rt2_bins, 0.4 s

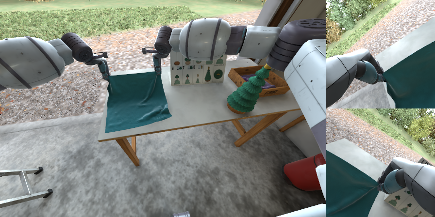R 881 -100 144, -1 1 -100, 100 0 -1, 0, tips 19 50 154, 30 60 154, 5 64 154. L 884 227 140, 0 1 -100, -100 1 0, 0, tips 20 -52 154, 31 -66 156, 5 -60 153. Base. Head -10 50. Camera 218 -14 565, 63 -11 -77, -18 -98 0

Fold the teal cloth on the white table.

0 164 128 119 128 128 128 255 128 128 128 128 128 128 128 128 128 163 128 119 128 128 128 255 128 128 128 128 128 128 128 128 128 128 128 128 128 128
